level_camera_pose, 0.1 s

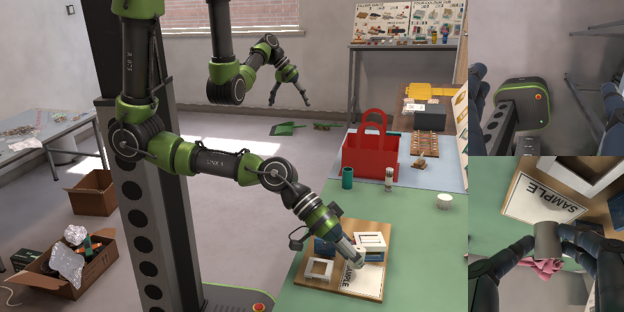R 209 580 700, 59 81 4, -23 12 97, 25, tips 0 -20 145, 12 20 146, -12 22 146. L 177 508 1552, 7 99 9, 91 -3 -42, 126, tips 0 75 145, 12 -74 147, -12 -74 147. Base. Camera 648, -3 42 91, 100 8 0
R552645425559581504477512597025t500500500i500500500m500500500 L544627638507599509591497458126t500500500i500500500m500500500 B500500500

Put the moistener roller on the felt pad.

R550640432532595495453520586010t500511497i500492497m500489496
